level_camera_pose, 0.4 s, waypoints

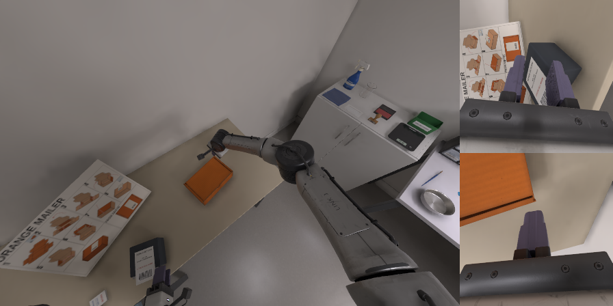R -78 715 416, -23 95 20, -71 -31 63, 0. L -253 725 -104, -25 43 87, 19 90 -39, 30. Base. Head -9 60. Camera 852, 0 87 50, 100 0 0
R481679354477595520429469563000 L437681224475543587519590461030 B500500500 E500500

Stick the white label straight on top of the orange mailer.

R481679354477595521429469563000 L424688208469525592510597477030
